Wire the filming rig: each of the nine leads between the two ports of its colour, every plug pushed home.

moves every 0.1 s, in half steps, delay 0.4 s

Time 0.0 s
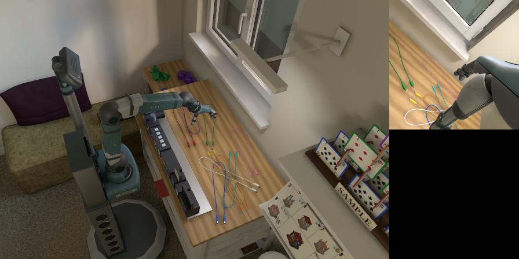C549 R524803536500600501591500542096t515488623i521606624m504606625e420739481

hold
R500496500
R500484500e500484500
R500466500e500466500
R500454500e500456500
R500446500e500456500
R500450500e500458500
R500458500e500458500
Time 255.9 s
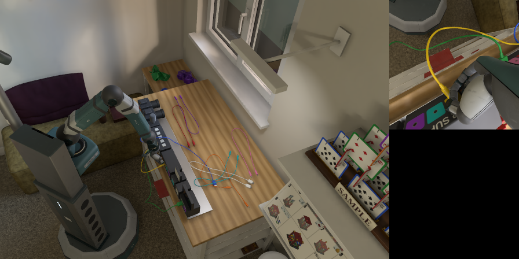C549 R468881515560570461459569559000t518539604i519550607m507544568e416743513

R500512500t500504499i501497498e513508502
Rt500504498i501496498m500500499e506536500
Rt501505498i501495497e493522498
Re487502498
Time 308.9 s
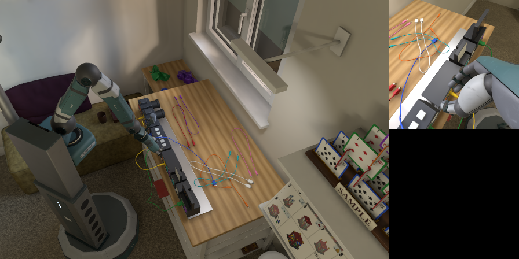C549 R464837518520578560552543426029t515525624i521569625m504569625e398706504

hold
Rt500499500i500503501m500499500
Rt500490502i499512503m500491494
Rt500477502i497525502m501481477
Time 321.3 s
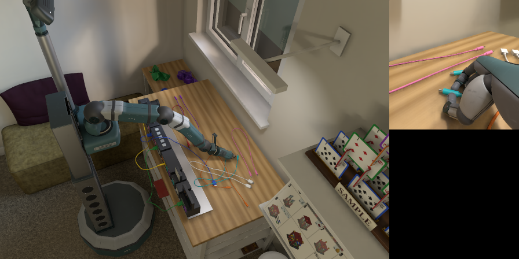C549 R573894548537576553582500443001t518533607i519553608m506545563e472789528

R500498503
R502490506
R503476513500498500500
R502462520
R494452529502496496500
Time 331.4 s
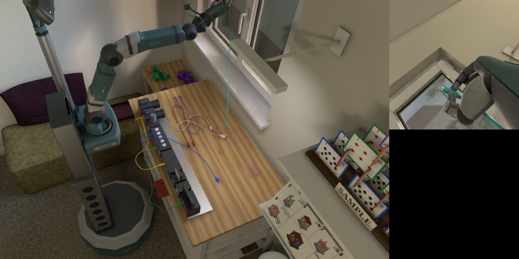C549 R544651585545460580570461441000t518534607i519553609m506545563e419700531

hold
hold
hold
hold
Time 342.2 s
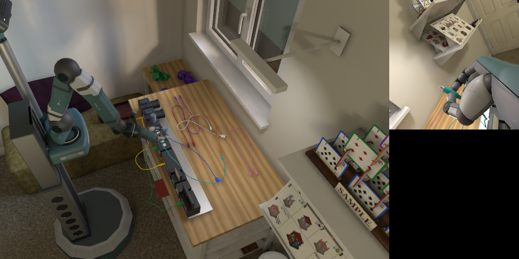C549 R478790500581527552554504416000t518534607i519553608m506545563e380699500

hold
R497516497499500508500
R492536491499502517500
R488564484498502528500
R485588476497504540500
R482602473500504548500
R479608473500504551500
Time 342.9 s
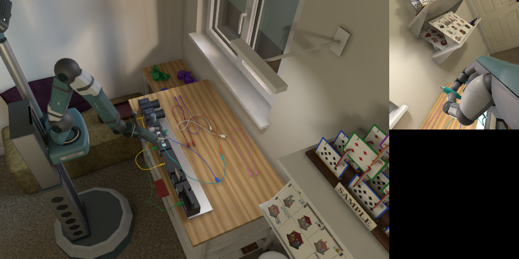C549 R478792500580531552553506416000t518534607i519553608m506545563e380699500

R479612473501502552500
R478614474501500552500
R477616480502498551500
R475616484504498553500
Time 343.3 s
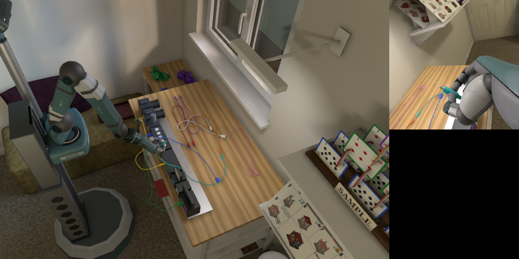C549 R474813495568553550547521414000t518534607i519553608m506545563e385701499

R474612488504496550500
R472610493506496546500
R466602503503494534500
R461594513501494523500
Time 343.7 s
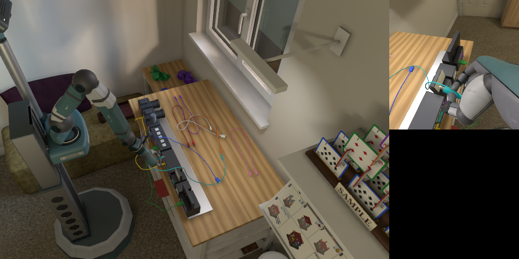C549 R469835492547572551538536415000t518534607i519553608m506545563e397708495

R460582524502494511500
R467572529501492504500
R483562526500492500500
R500554521500494500500
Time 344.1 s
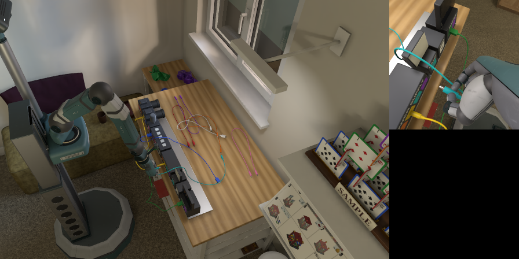C549 R462860491520581555527549417000t518534607i519553608m506545563e412720492

R508538515500496500500t501511494i503487492
R512522508
R508508503
hold
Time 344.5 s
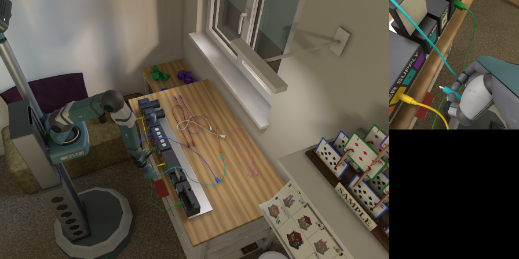C549 R455877498512582556529551419000t518534607i519553608m506545563e421732493

R500500500
hold
hold
hold
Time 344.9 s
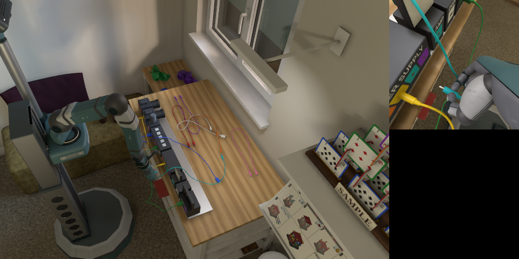C549 R457882499511582556530552420000t518534607i519553609m506545563e425738494

hold
hold
hold
hold
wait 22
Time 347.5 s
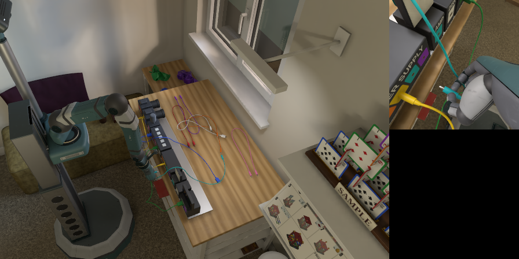C549 R457882499511582556530552420000t518534607i519553609m506545563e425738494

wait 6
R512500505500498500500
R526502512500496500500
R536502516500494500500
R543502518500494500500
R537500515500496500500
R528500513500496500500
R519500510
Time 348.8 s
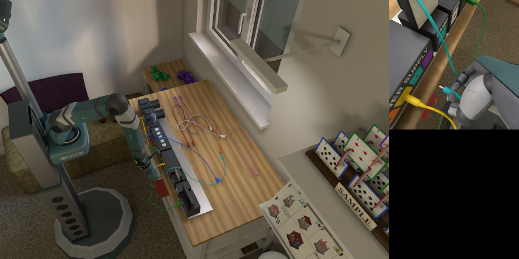C549 R459882500510582557531552420000t518534607i519553609m506545563e425738495

R515500505
R510500502
R507498502
R505498503500498500500
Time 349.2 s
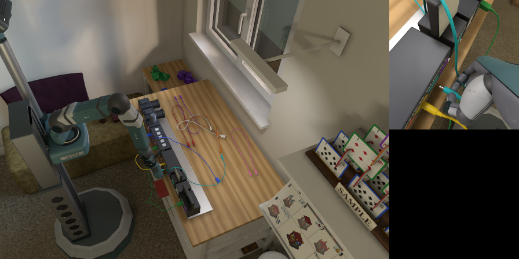C549 R467882504508582557534552421000t518534607i519553609m506545563e426740498

R508500503
R508500503
hold
R507500502
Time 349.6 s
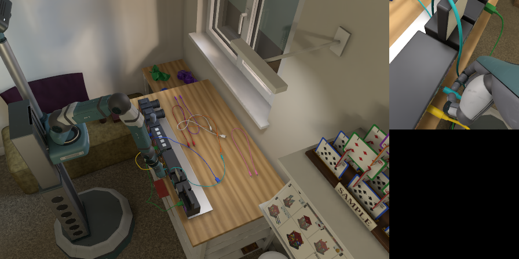C549 R469882505508582557534552421000t518534607i519553609m506545563e427741498

hold
hold
hold
hold
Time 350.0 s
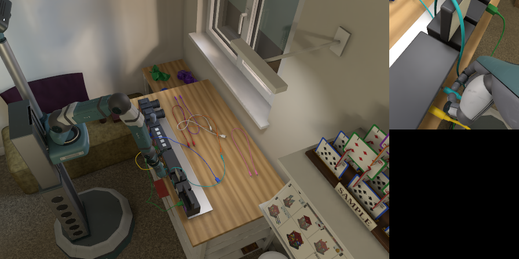C549 R470882505507582557534552422000t517534607i519553609m506545563e427741498

hold
hold
hold
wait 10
R503500500m500500501
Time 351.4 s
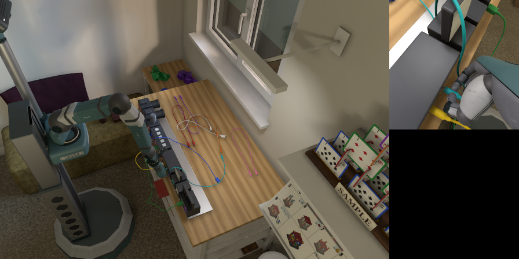C549 R470882505507582557534552422000t517534607i519553609m506545563e427741499

R501500502t501507496i501495495m500499504
R500500503502504496500t501501499i500504498m500499509
R498500504502508490500t500498500i499508499m500499506
R497502503504512486500i499508499m500500504
R494502502504514483500i499506500m500500502
R494502502505514482500i500502500m500500502
R497502503505512485500m500500502
R497502503i500499500m500500502
